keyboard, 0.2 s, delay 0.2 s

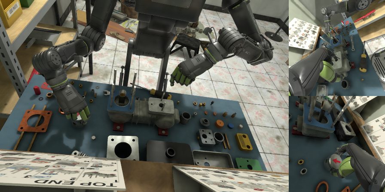R -141 612 408, 0 100 0, 77 0 -63, 49, tips 15 15 124, 24 79 125, 6 78 125, -10 40 63, -21 39 57. L 233 480 518, 0 100 0, 95 0 30, 39, tips 15 -10 124, 15 -84 125, 7 -43 74, -10 -40 66, -21 -39 60. Base. Camera 662, 13 74 66, 98 -18 0

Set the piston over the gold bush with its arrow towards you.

R> r14 x15 ring 0 0 -2 little -1 -1 -1
